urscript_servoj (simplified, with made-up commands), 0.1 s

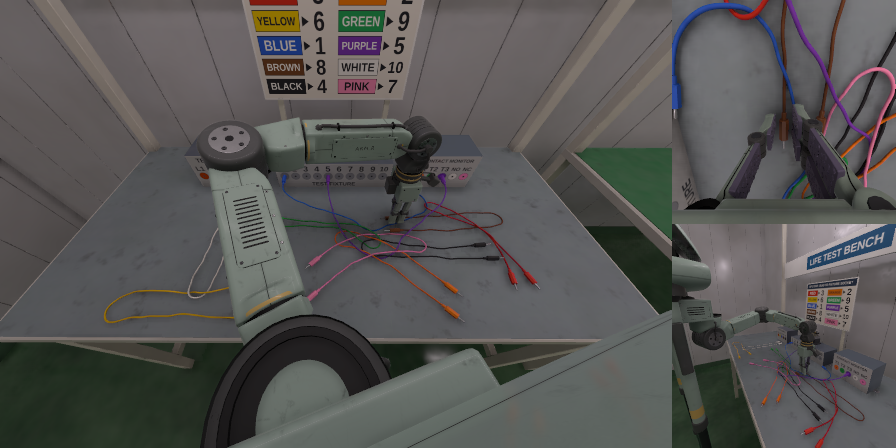R joints -12 102 93 107 -101 -84 -171, 584 -324 22, 0 0 -100, -97 23 0, 20. Torso joints 605. Base. Head -18 52. Camera 228 -23 528, 59 -19 -79, -31 -95 0
servoj([-0.2043, 1.7878, 1.6162, 1.8694, -1.7657, -1.4608, -2.9908])
rq_move(212)
set_torso([0.605])
set_base([0.000, 0.000, 0.0000])
set_head([-0.3153, 0.9063])

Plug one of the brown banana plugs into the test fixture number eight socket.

servoj([-0.2051, 1.7885, 1.6164, 1.8724, -1.7622, -1.4590, -2.9931])
rq_move(254)
set_base([0.000, 0.000, -0.0002])
